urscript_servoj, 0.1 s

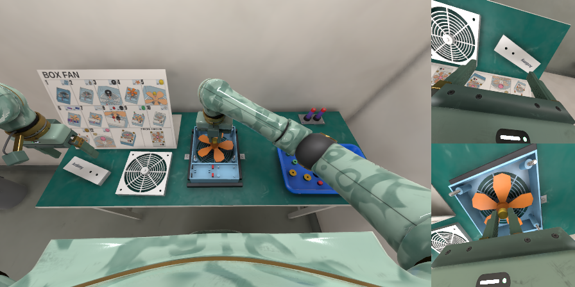R joints 60 6 -62 86 97 -133 120, 472 -5 84, 0 0 -100, -12 -99 0, 21. L joints 45 84 -46 115 112 -100 60, 387 430 142, 0 0 -100, 2 100 0, 110. Torso joints 293. Base. Camera 153 -1 564, 53 -1 -85, -2 -100 0
servoj([1.0436, 0.1089, -1.0762, 1.5060, 1.6950, -2.3295, 2.0965]) # right
rq_move(207) # right
servoj([0.7848, 1.4594, -0.8038, 2.0150, 1.9576, -1.7501, 1.0435]) # left
rq_move(0) # left
set_torso([0.293])
set_base([0.000, 0.000, 0.0000])

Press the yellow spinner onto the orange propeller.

servoj([1.0235, 0.1057, -1.0742, 1.4933, 1.6563, -2.3042, 2.0666]) # right
rq_move(255) # right
set_base([0.000, 0.000, 0.0001])
